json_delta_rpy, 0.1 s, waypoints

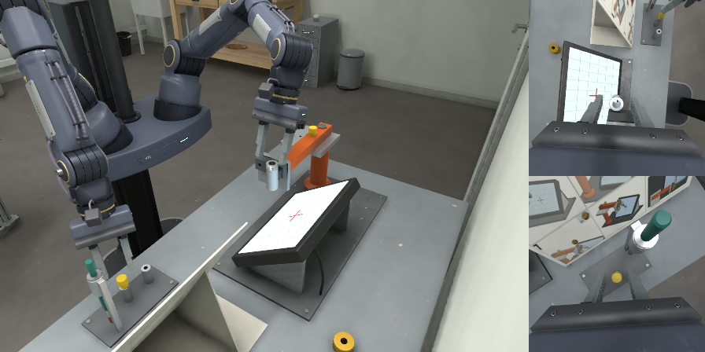R 476 -379 107, 32 -13 -94, -39 -92 0, 40. L 605 -29 258, 3 -34 -94, -100 -9 1, 50. Base. Camera 1041 -589 690, -52 64 -57, 78 63 -1

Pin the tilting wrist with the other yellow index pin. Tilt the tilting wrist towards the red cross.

{"right": {"position": {"x": 0.3, "y": 2.8, "z": 0.0}}, "left": {"position": {"x": 0.3, "y": 2.8, "z": 0.0}, "rotation": {"roll": 0.3, "pitch": -0.1, "yaw": 0.7}}, "base": {"forward": 0.3, "left": 1.0, "turn_left": 0.0}}
